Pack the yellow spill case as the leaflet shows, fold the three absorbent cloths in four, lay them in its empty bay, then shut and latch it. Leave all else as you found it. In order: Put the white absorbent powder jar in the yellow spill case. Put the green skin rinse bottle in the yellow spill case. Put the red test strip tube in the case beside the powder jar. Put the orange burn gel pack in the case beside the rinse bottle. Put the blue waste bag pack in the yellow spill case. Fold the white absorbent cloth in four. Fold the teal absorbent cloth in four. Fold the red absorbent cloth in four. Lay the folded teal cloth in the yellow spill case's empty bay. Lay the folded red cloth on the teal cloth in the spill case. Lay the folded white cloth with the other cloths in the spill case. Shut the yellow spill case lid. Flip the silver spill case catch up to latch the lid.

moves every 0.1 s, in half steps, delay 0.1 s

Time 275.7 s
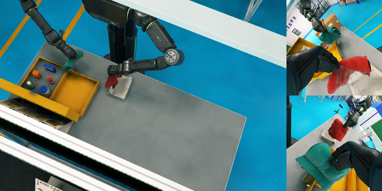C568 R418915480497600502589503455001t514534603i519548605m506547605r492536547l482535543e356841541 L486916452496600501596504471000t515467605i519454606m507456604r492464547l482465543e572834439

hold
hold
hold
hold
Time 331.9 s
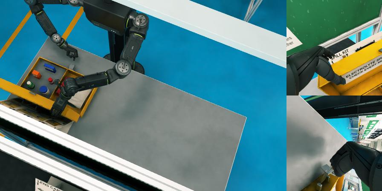C568 R412959498510572432595514529000t518537568i515540604m505536563r492534556l481532551e359867559 L409887383466593514540501592073t513502605i518417606m504416605r490417602l476418588e502857430

L504550502t500490501i500505501m500504500
L504530502t501478498i499511500m500506500
Lt499504499i500499499m500501500
Lt500498500i500500499m500502500r500504501l500503501
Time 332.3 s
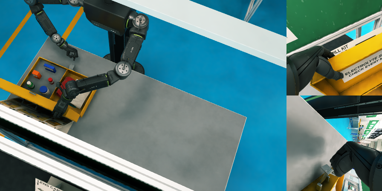C568 R412959498510572432595514529000t518537568i515540604m505536563r492534556l481532551e359867559 L409895383466593514540501592050t513487606i517427607m504422606r490420602l477420590e503860430

Lt499508499i500493499m500502500l499500500
Lt500505499i500498499m499500500r500504500l499499500
Lt500496499i500503500m500502500l500503501
Lt501483498i500510500m500505499
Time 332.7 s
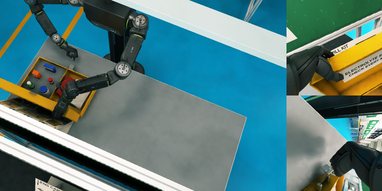C568 R412959498510572432595514529000t518537568i515540604m505536563r492534556l481532551e359867559 L409895383466593514540501592059t513494605i517422605m503423605r490424602l476420590e503861430

Lt501476497i500513500m500508499l500502501
Lt500508500i500499500m500501500l500501501
Lt499514500
Lt499517500i500494499l500503501
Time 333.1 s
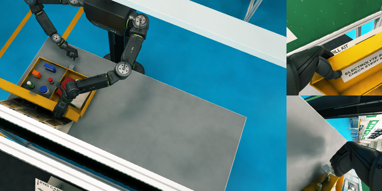C568 R412959498510572432595514529000t518537568i515540604m505536563r492534556l481532551e359867559 L409895383466593514540501592046t513487604i517429606m503428605r490425602l477422591e503861430

Lt500508500i500498500m500498500
Lt500501500l500503501
Lt500497500l499502501
Lt500497500i500501500
Ll500503501
L506498508l500503501
L508494517497500503500
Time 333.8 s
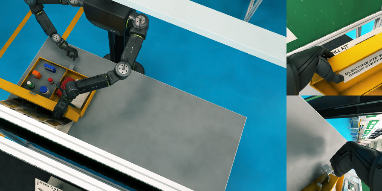C568 R412959498510572432595514529000t518537568i515540604m505536563r492534556l481532551e359867559 L409895383466593514540501592058t512496604i517426606m503425605r490425602l477423591e503861430

L518492535491498505500
L527488558483498508500
L537486578478498510500
L542490590473500511500l500504501
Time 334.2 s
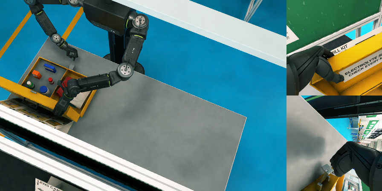C568 R412959498510572432595514529000t518537568i515540604m505536563r492534556l481532551e359867559 L410894386464593511540505592058t512496604i517426606m503425605r490425602l477423591e508862429

L543494594473500514500
L543500594473500514500
L543506594473500514500l499505502e558534502
L543512594474500513500l499504501e551536505
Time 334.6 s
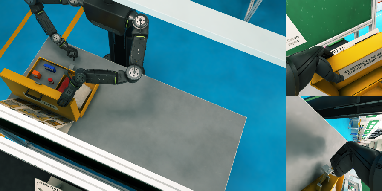C568 R412959498510572432595514529000t518537568i515540604m505536563r492534556l481532551e359867560 L416893399458591497539521589058t512496604i517426606m503425605r490425602l478424591e520866427

L541518593474500513500i500499500l499505502e543540509
L541524593474500513500l499502500e537546514
L540530591474500513500l498501500e531548516
L540536588473500514500l498500500
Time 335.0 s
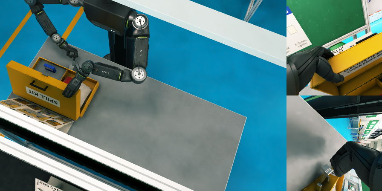C568 R412959498510572432595514529000t518537568i515540604m505536563r492534556l481532551e359867559 L422894412453587483537537585058t512496604i517425606m503425605r490425602l478427592e527872428

L538540585473500514500t500501500m500499500r500499500
L538546582473500514500
L536550579474500513500l498498499
L536552579476500514500e523588548
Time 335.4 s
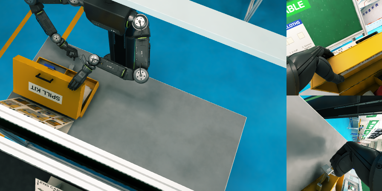C568 R412959498510572432595514529000t518537568i515540604m505536563r492534556l481532551e359867559 L427900425447580470535552578061t512498604i517425606m503425605r490424602l477427592e531880431

L533556576476500514500i500499500l499497499e529602564
L533562573476500514500t500498501l499496499e536610579
L531566567474500513500i500498500m500499500r500499500l499496498e539606589
L530572563476500512500l499494498e542598597
